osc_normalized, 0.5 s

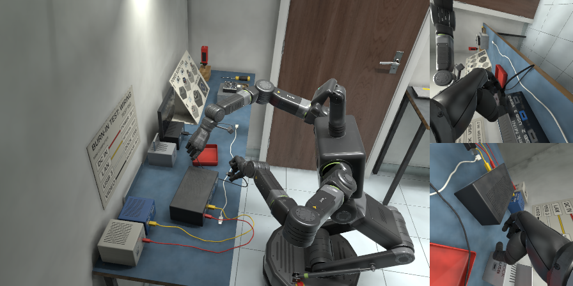R 669 17 105, 44 -4 -90, 8 100 0, 16, tips 17 25 106, 17 69 107, 6 43 74, -10 41 66, -22 39 59. L 485 114 104, 67 -7 -74, 11 99 0, 8, tips 18 -30 106, 18 -62 108, 7 -45 63, -10 -43 56, -22 -42 50. Base. Camera 414 1170 1112, 11 -78 -62, -99 -15 2

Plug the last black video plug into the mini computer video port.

[-0.134, 0.485, -0.073, 0.008, 0.149, -0.044, 0.66, 0.000, 0.000, 0.000, 0.000, 0.000, 0.000, 0.000, 0.000, 0.000, 0.000, 0.000, 0.000, 0.000, 0.000, 0.000, 0.069, 0.007, -0.284, 0.000, 0.000, 0.000, 1.00, 0.000, 0.000, 0.000, 0.000, 0.000, 0.000, 0.000, 0.000, 0.000, 0.000, 0.000, 0.000, 0.000, 0.000, 0.000, 0.000, 0.000, 0.000]
